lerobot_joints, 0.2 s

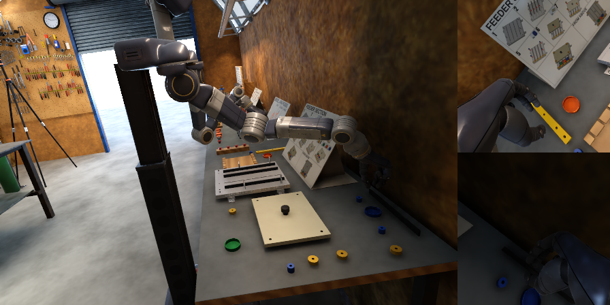R joints -13 52 62 55 -19 -59 -44, 657 -292 74, -1 1 -100, 100 6 -1, 13, tips 15 33 124, 24 61 125, 7 61 125, -10 40 66, -21 39 60. L joints 79 16 -43 110 40 -95 -43, 399 348 143, 0 0 -100, -94 35 0, 31, tips 15 -23 125, 24 -69 125, 6 -70 126, -10 -41 66, -22 -39 60. Torso joints 714. Base. Camera 190 -1044 519, 1 94 -33, 99 -6 -14
{"right_j1.pos": -13.2, "right_j2.pos": 52.1, "right_j3.pos": 61.7, "right_j4.pos": 54.9, "right_j5.pos": -19.5, "right_j6.pos": -59.3, "right_j7.pos": -43.9, "right_grip.pos": 14, "right_thumb_x.pos": 14.9, "right_thumb_y.pos": 32.6, "right_thumb_z.pos": 124.4, "right_index_x.pos": 23.9, "right_index_y.pos": 60.9, "right_index_z.pos": 124.9, "right_middle_x.pos": 6.5, "right_middle_y.pos": 61.1, "right_middle_z.pos": 125.1, "right_ring_x.pos": -10.0, "right_ring_y.pos": 40.0, "right_ring_z.pos": 65.9, "right_little_x.pos": -21.4, "right_little_y.pos": 39.2, "right_little_z.pos": 59.8, "left_j1.pos": 78.8, "left_j2.pos": 15.5, "left_j3.pos": -42.9, "left_j4.pos": 109.6, "left_j5.pos": 40.3, "left_j6.pos": -94.5, "left_j7.pos": -42.5, "left_grip.pos": 33, "left_thumb_x.pos": 14.7, "left_thumb_y.pos": -23.4, "left_thumb_z.pos": 124.6, "left_index_x.pos": 24.0, "left_index_y.pos": -69.3, "left_index_z.pos": 125.4, "left_middle_x.pos": 5.9, "left_middle_y.pos": -70.0, "left_middle_z.pos": 125.6, "left_ring_x.pos": -10.1, "left_ring_y.pos": -40.5, "left_ring_z.pos": 66.1, "left_little_x.pos": -21.6, "left_little_y.pos": -39.5, "left_little_z.pos": 59.5, "t1.pos": 714.4, "forward.pos": 0.0, "left.pos": 0.0, "turn_left.pos": 0.0}

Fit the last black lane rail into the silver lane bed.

{"right_j1.pos": -11.2, "right_j2.pos": 53.5, "right_j3.pos": 61.0, "right_j4.pos": 47.9, "right_j5.pos": -23.5, "right_j6.pos": -52.3, "right_j7.pos": -37.1, "right_grip.pos": 14, "right_thumb_x.pos": 15.3, "right_thumb_y.pos": 32.7, "right_thumb_z.pos": 123.9, "right_index_x.pos": 24.0, "right_index_y.pos": 61.1, "right_index_z.pos": 125.0, "right_middle_x.pos": 6.5, "right_middle_y.pos": 61.3, "right_middle_z.pos": 125.2, "right_ring_x.pos": -10.0, "right_ring_y.pos": 40.0, "right_ring_z.pos": 65.8, "right_little_x.pos": -21.2, "right_little_y.pos": 39.3, "right_little_z.pos": 59.8, "left_j1.pos": 78.9, "left_j2.pos": 15.5, "left_j3.pos": -42.9, "left_j4.pos": 109.6, "left_j5.pos": 40.3, "left_j6.pos": -94.6, "left_j7.pos": -42.5, "left_grip.pos": 33, "left_thumb_x.pos": 14.5, "left_thumb_y.pos": -23.5, "left_thumb_z.pos": 124.6, "left_index_x.pos": 24.0, "left_index_y.pos": -69.4, "left_index_z.pos": 125.3, "left_middle_x.pos": 5.8, "left_middle_y.pos": -70.1, "left_middle_z.pos": 125.5, "left_ring_x.pos": -10.1, "left_ring_y.pos": -40.6, "left_ring_z.pos": 65.9, "left_little_x.pos": -21.2, "left_little_y.pos": -39.5, "left_little_z.pos": 59.3, "t1.pos": 714.3, "forward.pos": 0.1, "left.pos": 0.0, "turn_left.pos": 0.0}
